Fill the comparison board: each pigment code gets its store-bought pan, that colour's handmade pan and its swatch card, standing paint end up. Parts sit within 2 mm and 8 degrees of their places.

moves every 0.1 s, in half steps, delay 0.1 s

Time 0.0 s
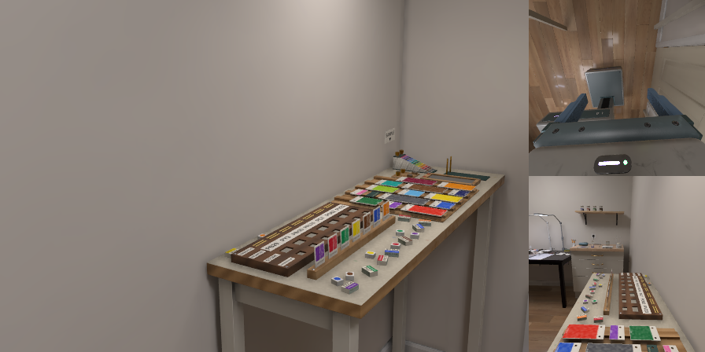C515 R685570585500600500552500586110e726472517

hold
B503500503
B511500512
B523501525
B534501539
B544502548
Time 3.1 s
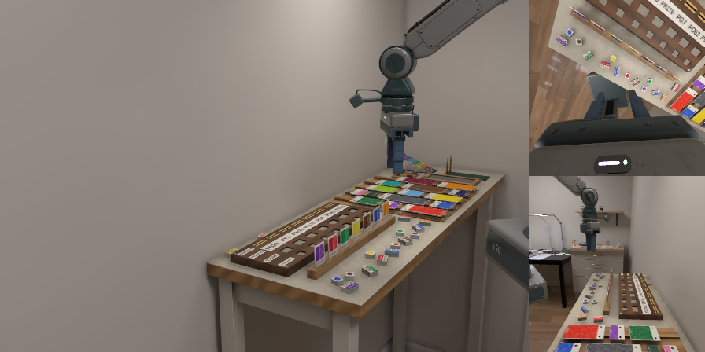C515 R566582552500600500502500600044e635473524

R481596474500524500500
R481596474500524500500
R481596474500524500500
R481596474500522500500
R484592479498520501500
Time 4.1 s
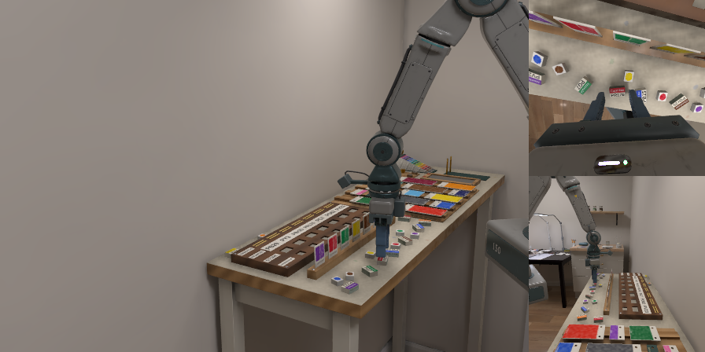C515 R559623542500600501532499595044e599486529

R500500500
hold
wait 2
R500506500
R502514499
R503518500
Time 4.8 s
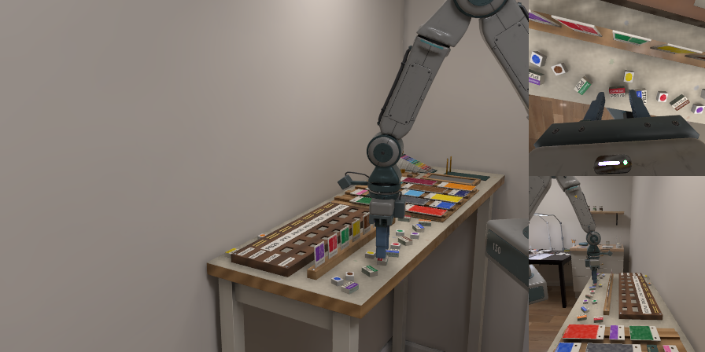C515 R559624542500600500532500595044e598487530

R503518500
R500512500
hold
hold
R500500500
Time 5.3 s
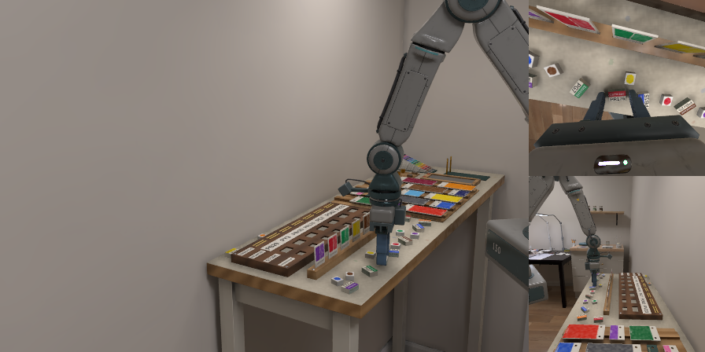C515 R559627542500600500532500595044e595489531

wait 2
R500500500497500500485
hold
R501500502500500500500
hold
R500498500
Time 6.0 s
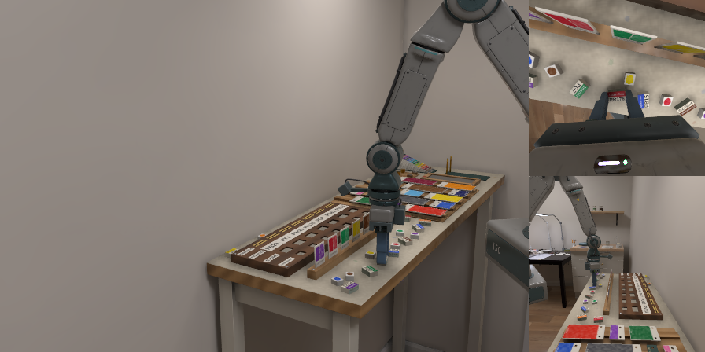C515 R559628543500600500532500595031e595489531

R500490500500500500497
R500476500
R498448504500502500500
R490422517500504500500
R471418547500508500500
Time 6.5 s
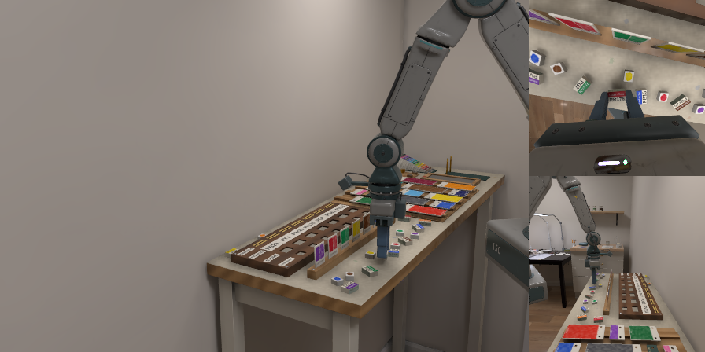C515 R559622543500600500533500595031e600486530

R449430579500514500500
R433456603500520500500
R427480616500522500500
R425496620500522500500
R425502620500522500500
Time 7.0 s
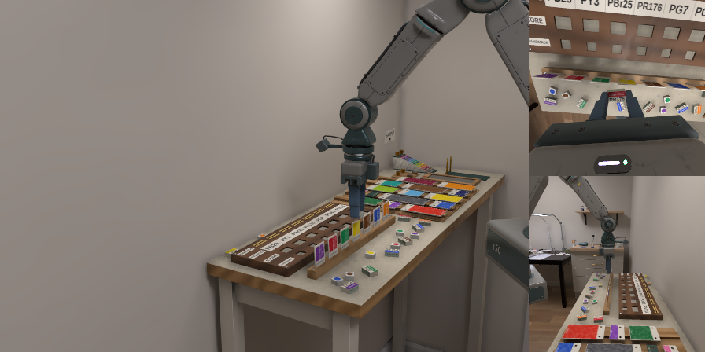C515 R545607564500600500545500589031e601486535

R437512603500518500500
R450524580501514502500
R471546545501508502500
R488564517
R497556502
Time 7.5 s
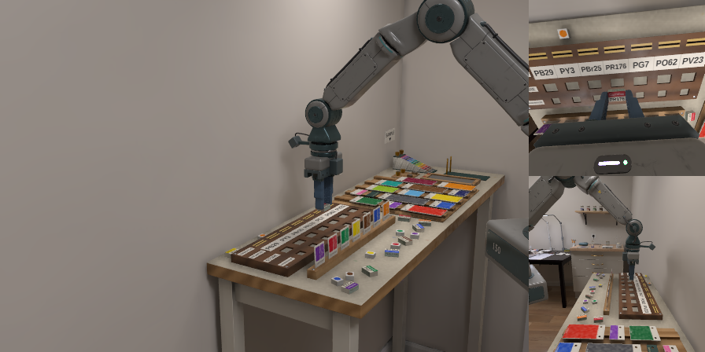C515 R531612587500600499558500582031e588499547

R500536500
R502516499
hold
hold
hold
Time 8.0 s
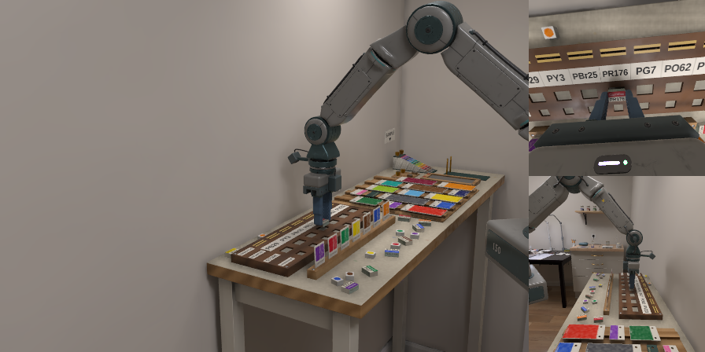C515 R530621587500600500558500582031e584503550

hold
R500504500
R500510500
R500512500
R500512500
R502510499
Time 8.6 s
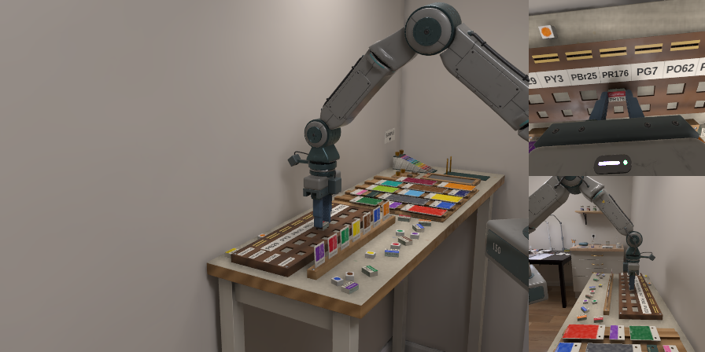C515 R530623587500600500558500582031e584504550

R502508499
R500504500
hold
hold
R500502500500500500507
hold
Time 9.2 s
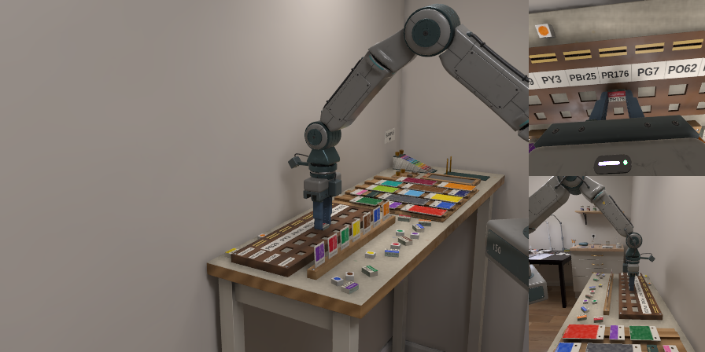C515 R530624587500600500558500582032e583504550

R500502500
hold
R500494500
R503484500500502500500
R524462502500510500500
R558434504500522500500
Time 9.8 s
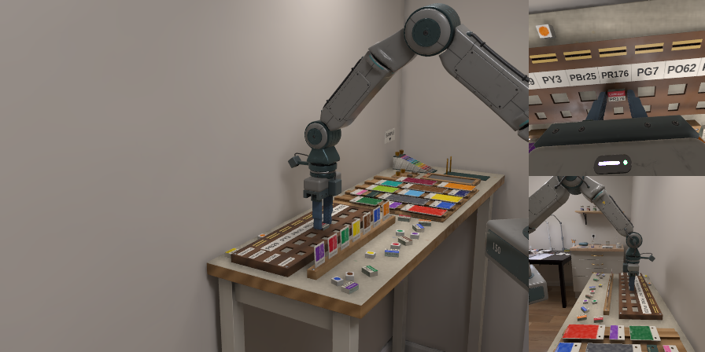C515 R530623587500600500558500581038e584504550

R593426507500536500500
R622440508500548500500
R637466509499554498500
R644486509499556498500
R643506510499558498500
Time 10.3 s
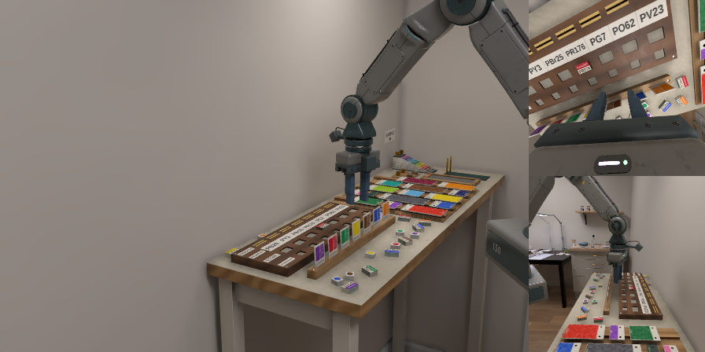C515 R556608589499600500582501557038e601488544

R641524511499556498500
R622546508500548497500
R590568507500536497500
R552570503499522498500
R524552502500510500500
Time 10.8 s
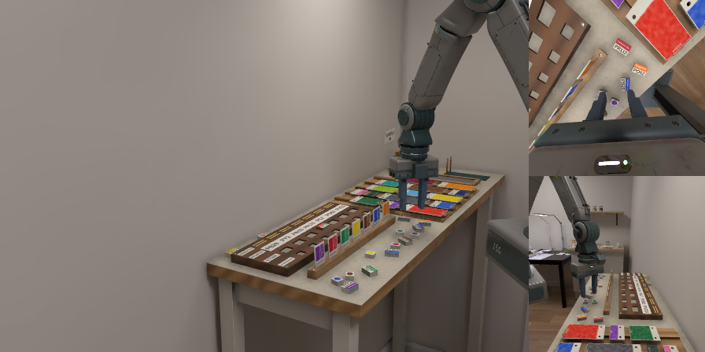C515 R589616592500600500599500514038e610484548

R507526500
R499508498
hold
hold
R500500500
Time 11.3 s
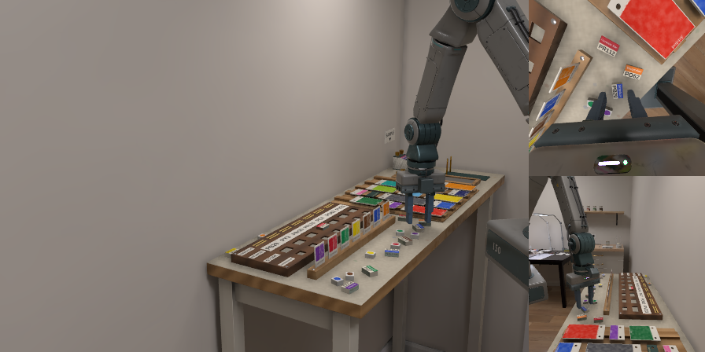C515 R592624592500600500599500510038e608487553

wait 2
R501506502500500500494
R502514503
R502518503
R500516503
R500510500
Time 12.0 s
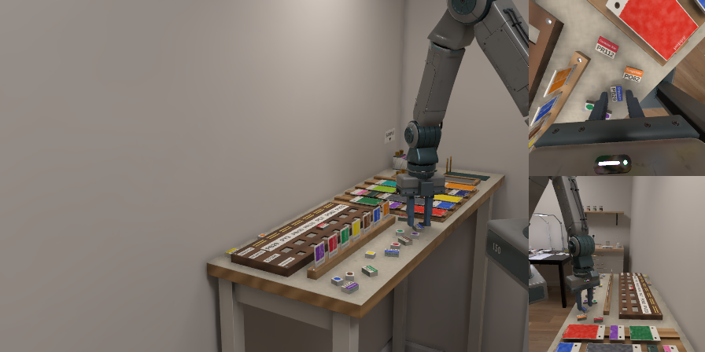C515 R592626593500600500599500510032e607489555

R500504500
hold
hold
R500500500500500500484
hold
hold
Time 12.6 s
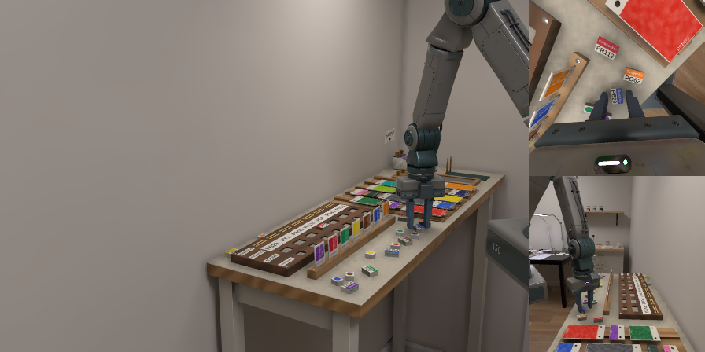C515 R592627593500600500599500510031e606490556

hold
R500496500500498500500
R499486498500498500495
R480462490500484500500
R450432477500460500500
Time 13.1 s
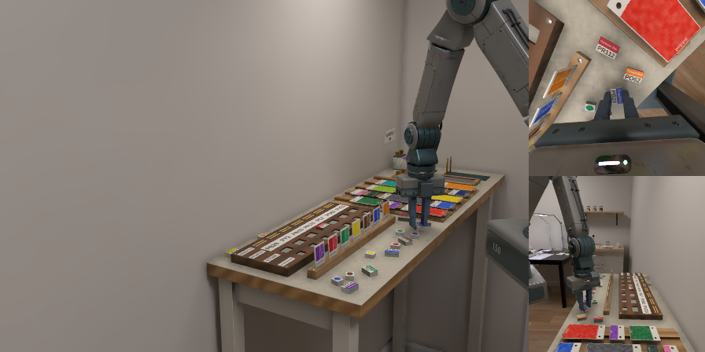C515 R592625593500600500599500512020e607489555

R417418463500434500500
R391422449500412500500
R377444443500400500500
R371472442500396500500
R369490443500396500500
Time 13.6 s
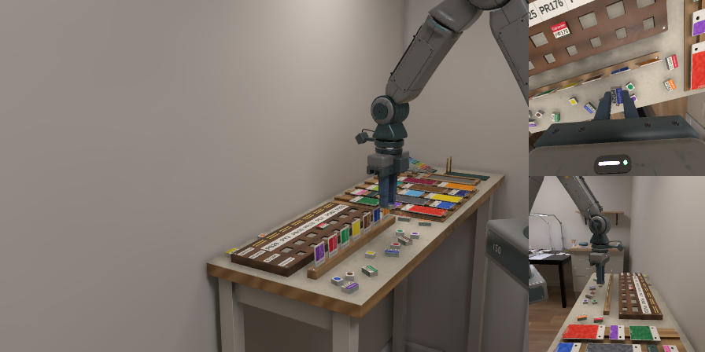C515 R566608581500600500567500575020e610483541

R371498442500396500500
R370500441500396500500
R370500441498396501500
R371500442498396501500
R371500442500396503500
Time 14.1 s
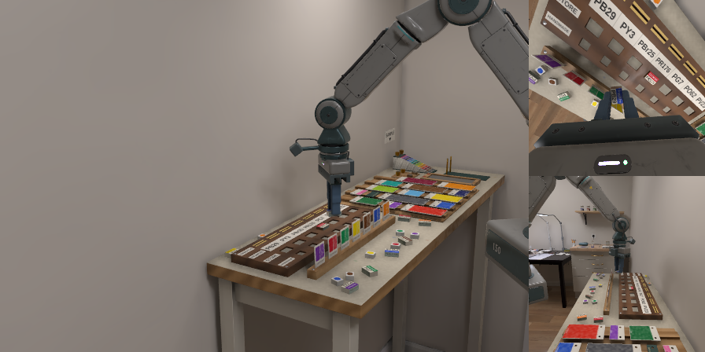C515 R531607565501600500476500597020e596490541

R382506446500406503500
R402514456500420503500
R433534471500446500500
R466558485500474500500
R489564496500492503500
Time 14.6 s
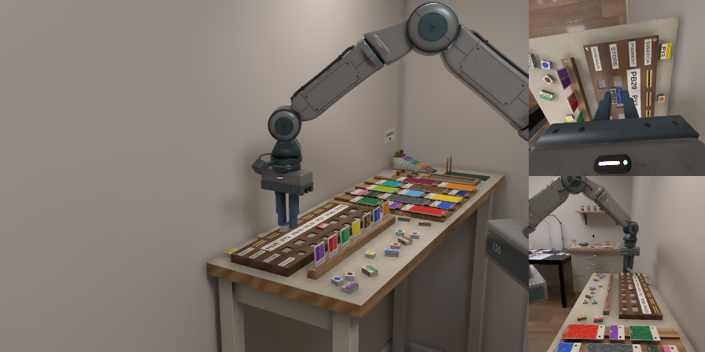C515 R506612553501600500419501559020e581504544

R500548500500498503500
R503524500
R503510500
hold
hold
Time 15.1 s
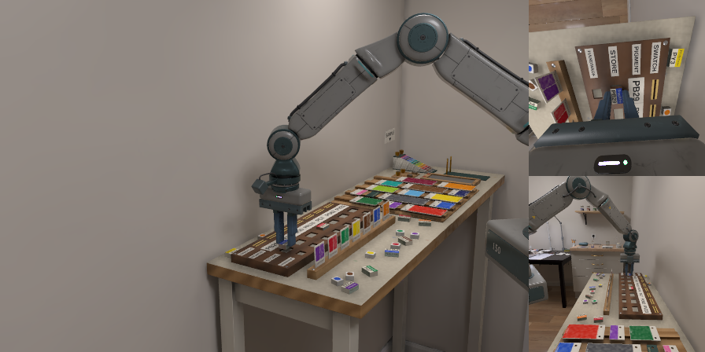C515 R506621553500600500418500558020e576509545

hold
hold
R500504500
R501508502
R503512500
R503512500
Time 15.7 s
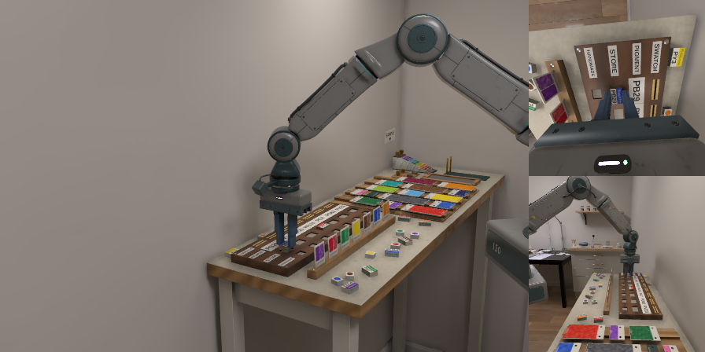C515 R506622553500600500418500558020e576510545

R500510500
R500508500
hold
hold
R500502500500502500523
hold
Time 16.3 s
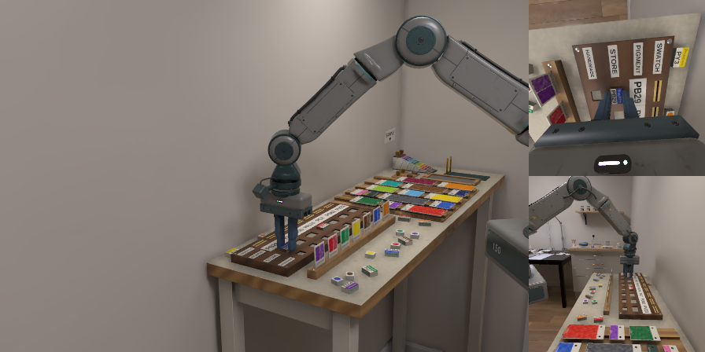C515 R506624553500600500418500558020e576510545

hold
hold
R500498500
R500492500500498500500
R504480495500494500500
R516458478500480500500
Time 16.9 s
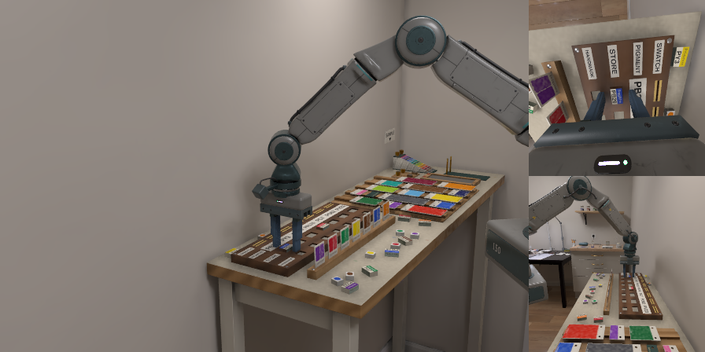C515 R506624553500600500418500558043e576510545

R530438457500462500500
R550432430500436500500
R561442409500416500500
R568466398502406499500
R570492397502404499500
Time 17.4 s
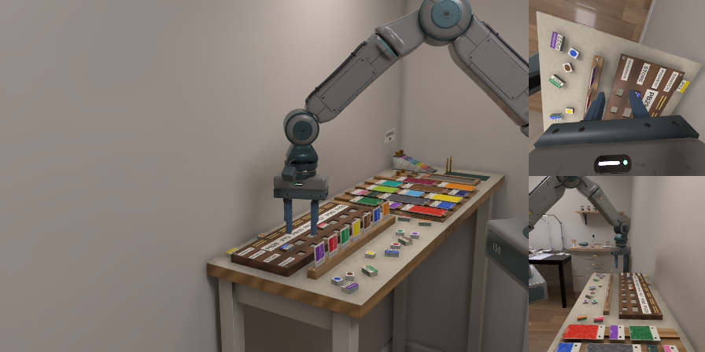C515 R516610539499600500402499517043e587497541

R570522397499406498500
R566544402499410498500
R555562421499426498500
R538566441500446500500
R521552469500472500500
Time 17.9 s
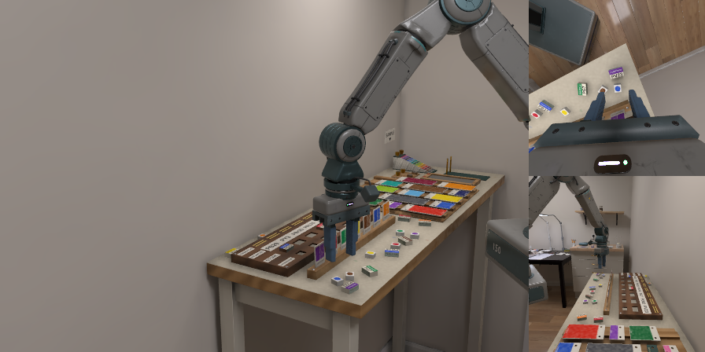C515 R533616513500600500420500440043e590493536

R509530488500490500500
hold
hold
hold
hold
hold
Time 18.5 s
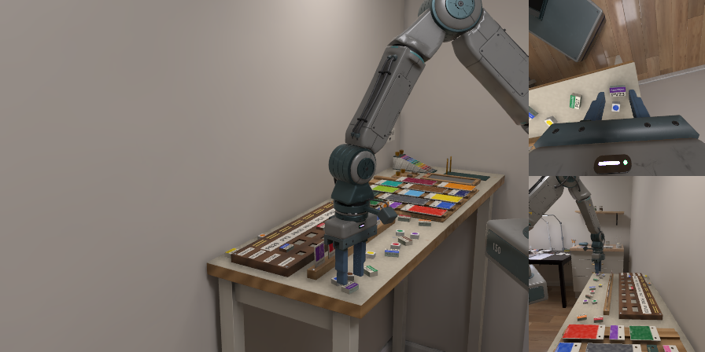C515 R536624509500600501429500430043e586496534

R499508498
R498514497499502498500
R498518497
R500516500
R500512500
hold
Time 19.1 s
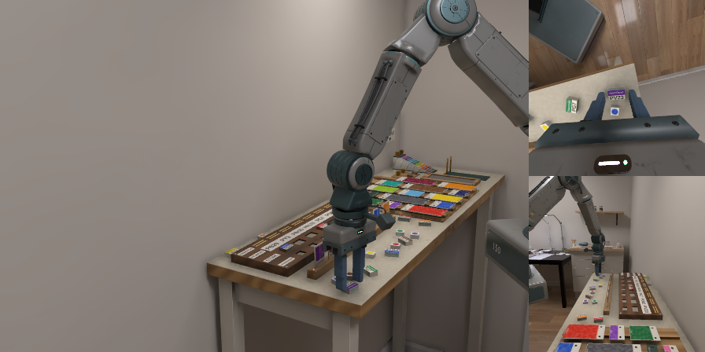C515 R536627509501600500428500431043e584498534

hold
hold
R500500500500502500484
hold
hold
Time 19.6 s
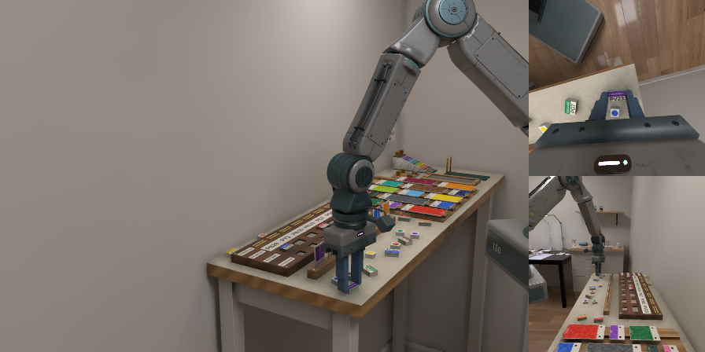C515 R536628509501600500427500431031e583499534

hold
R501500502
R501492502500500500495
R502480509500504500500
R506452531500524500500
R510428560500546500500
R518422594500570500500
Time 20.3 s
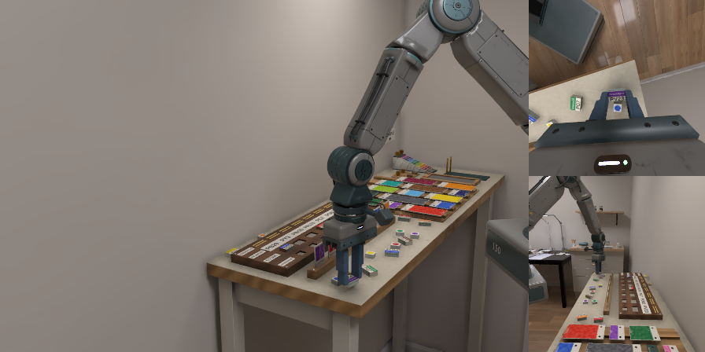C515 R536623512500600500423500437031e587495535

R522432619500588500500
R522456629500596500500
R523478630500598500500
R522494632500600500500
R522500632500600500500
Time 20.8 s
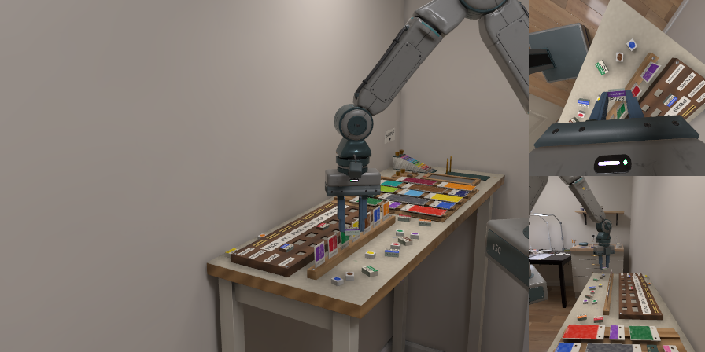C515 R541608542500600499400500509031e603486541

R522502632502598499500
R523500630502598499500
R522500632500600500500
R522500632500600500500
R522500632502598499500
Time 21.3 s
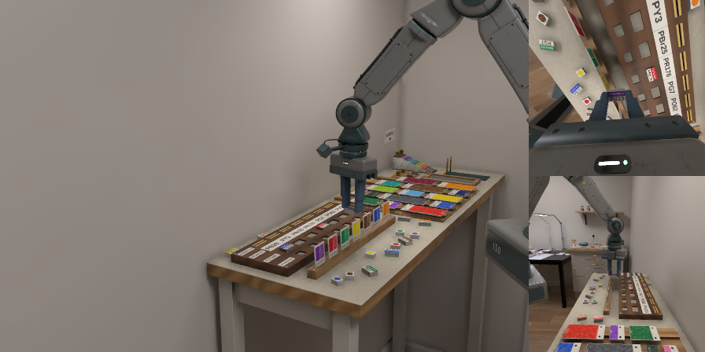C515 R547608577500600500448500585031e604488549

R523500630502598499500
R523500630500598500500
R523502626500594500500
R517510602500578500500
R513524573503556500500
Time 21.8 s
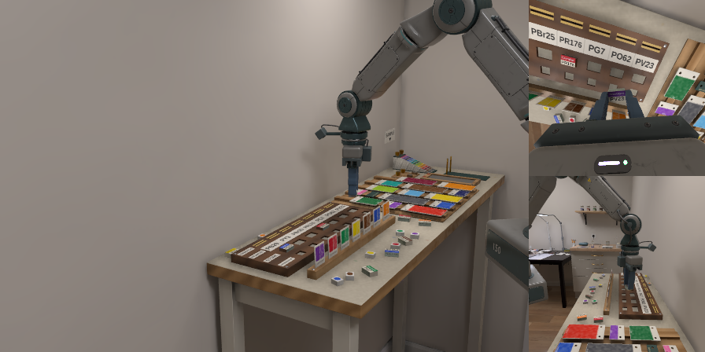C515 R553608612500600500534500594031e600495560

R507544540503530500500
R501560514500512500500
R498552501500502500500
R499532498
R500514497
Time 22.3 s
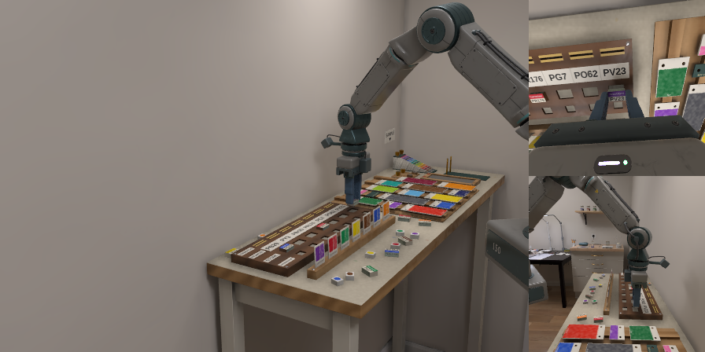C515 R555619622500600500558500581031e595504567

R500504500
hold
hold
hold
R500504500
R500508500
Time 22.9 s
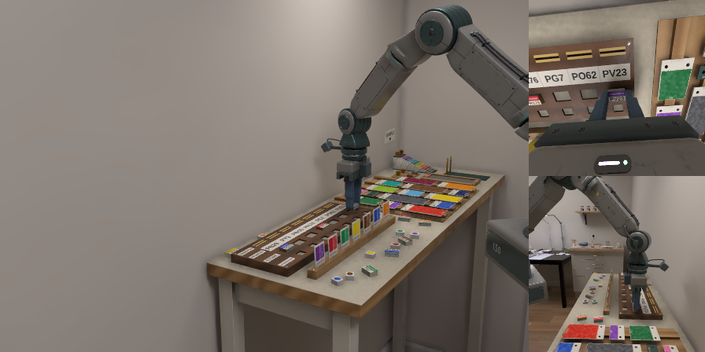C515 R555621622500600500558500581031e594505568

R500510500
R500510500
R500510500
R500508500
hold
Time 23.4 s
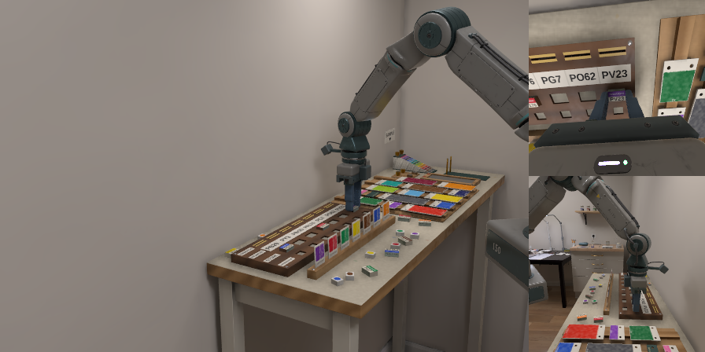C515 R555624622500600500558500581031e594506569

hold
R500500500
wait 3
R500500500500500500513
hold
hold
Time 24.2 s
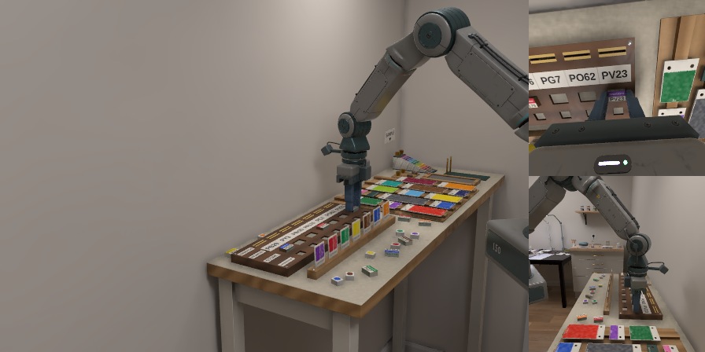C515 R555624622500600500558500581044e594506569

hold
R500496500
R502488499500502500500
R517470492500512500500
R549440478500538500500
R584424462500564500500
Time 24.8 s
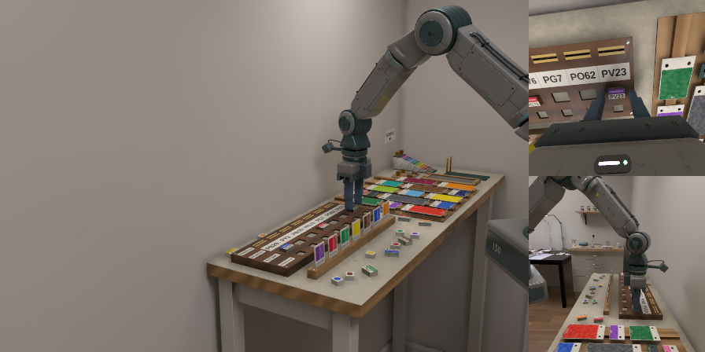C515 R556621622500600500561500579044e595504567

R613436447500588500500
R627468442499600498500
R633502440499606498500
R622534445499598498500
R595564456499574498500
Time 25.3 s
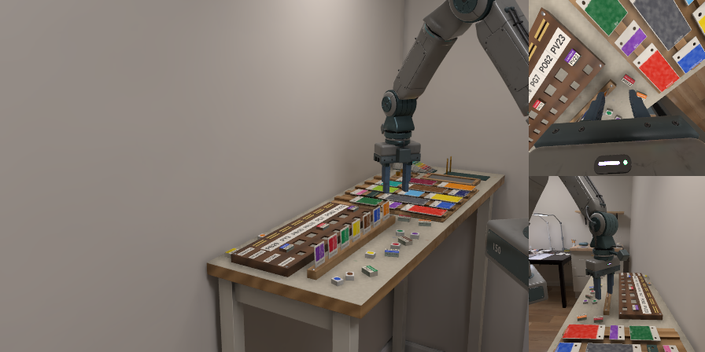C515 R585609609500600501599500513044e608487552

R562574473499548498500
R529558488499524498500
R509532496
R500512500
R500504500
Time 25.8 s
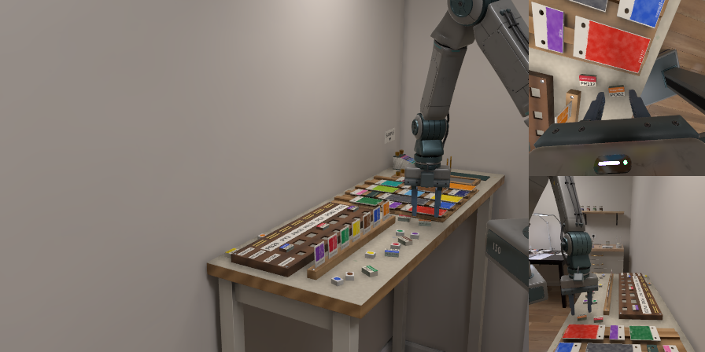C515 R599623602500600500596500473044e607489557

hold
hold
hold
R498506501
R498512501
R498516501
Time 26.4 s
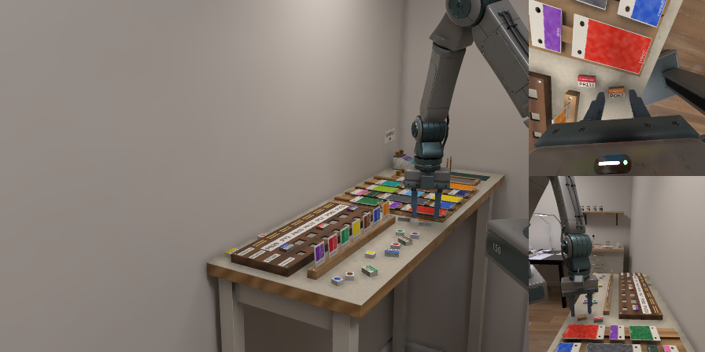C515 R599625602500600500596500474044e607490557

R500516500
hold
R500506500
hold
hold
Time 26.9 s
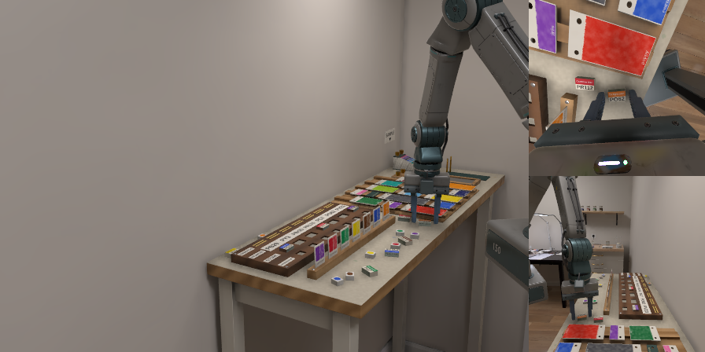C515 R599628602500600500596500474044e606492560

hold
R500498500500500500483
hold
hold
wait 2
R500490500500500500495
